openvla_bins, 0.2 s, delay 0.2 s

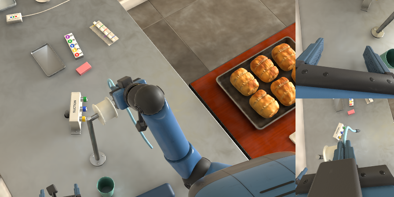R -88 -25 1428, -41 -13 90, 84 -44 32, 6. L -277 295 1552, -21 -32 92, 97 -14 17, 94. Base. Camera 2426, 0 -49 -87

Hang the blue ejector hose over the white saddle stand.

118 136 129 127 128 127 1 128 128 128 128 128 128 255 128 128 128
